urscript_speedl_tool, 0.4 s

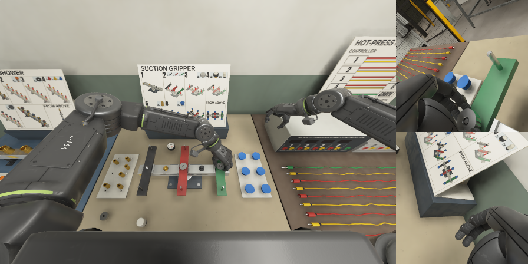R 326 428 380, 0 100 0, -64 0 76, 40, tips 13 13 105, 20 65 106, 5 65 105, -9 34 55, -18 33 50. L 94 530 229, 0 100 0, -88 0 48, 23, tips 17 -21 104, 20 -58 105, 4 -55 105, -8 -36 47, -18 -35 43. Base. Head 0 52. Camera 649, 0 79 61, 100 0 0

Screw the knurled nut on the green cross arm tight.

speedl(in_tool([0.000, 0.000, 0.000, 0.00, 0.00, 0.00]), a=5) # right
rq_move(129) # right
set_thumb([0.000, 0.000, 0.000]) # right
set_index([0.000, 0.000, 0.000]) # right
set_middle([0.000, 0.000, 0.000]) # right
set_ring([0.000, 0.000, 0.000]) # right
set_little([0.000, 0.000, 0.000]) # right
speedl(in_tool([-0.001, 0.000, -0.001, 0.00, 0.00, 0.00]), a=5) # left
rq_move(146) # left
set_thumb([-0.002, 0.027, 0.002]) # left
set_index([0.001, -0.021, 0.002]) # left
set_middle([0.001, -0.023, 0.002]) # left
set_ring([0.000, 0.000, 0.000]) # left
set_little([-0.001, 0.000, 0.003]) # left
set_base([0.000, 0.000, 0.000])
set_head([0.00, 0.00])
